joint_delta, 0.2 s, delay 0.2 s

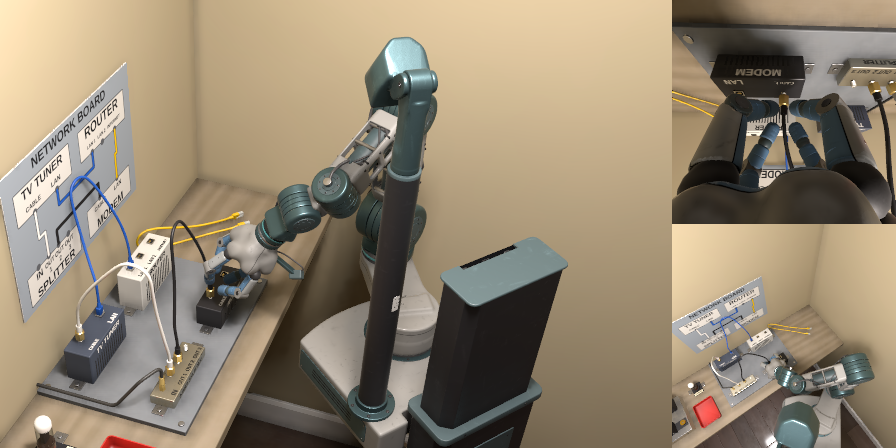R joints 22 -129 -7 133 38 30 -7, 301 287 124, 44 39 -81, -5 91 41, 26, tips 0 -22 157, 23 0 158, 0 23 157, -23 0 157. Torso joints 552. Base. Camera -910 912 1312, 64 -47 -61, -55 -83 7

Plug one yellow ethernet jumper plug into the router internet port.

R500477480490525533490499t500500500i500500500m500501499r500500500 B500500500
